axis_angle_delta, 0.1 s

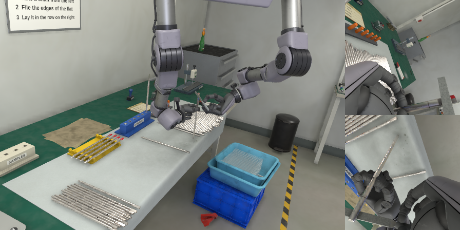R 174 -50 233, 14 99 10, -6 11 -99, 0, tips 15 36 109, 21 54 110, 5 45 62, -12 43 56, -28 40 51. L 252 -66 182, 16 -98 10, -96 -12 26, 0, tips 15 -37 108, 21 -53 110, 5 -45 62, -12 -43 56, -28 -40 50. Base. Camera -940 415 646, 89 -27 -38, -24 -96 11

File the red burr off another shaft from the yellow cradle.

right position: -0.7 -0.1 -0.1; rotation: 0.54 -0.29 -0.79 0.2; gripper: 0.0; thumb: 0.5 1.8 -1.1; index: -0.1 -1.5 -1.0; middle: 0.0 0.0 0.0; ring: 0.0 0.0 0.1; little: 0.0 0.0 0.0
left position: -0.1 0.1 -0.3; rotation: 0.58 0.80 -0.14 0.3; thumb: 0.2 -1.3 -0.5; index: -0.1 1.8 -1.8; middle: 0.0 0.0 0.0; ring: 0.0 0.1 0.0; little: 0.0 0.1 0.1
base: 0.0 0.0 0.0
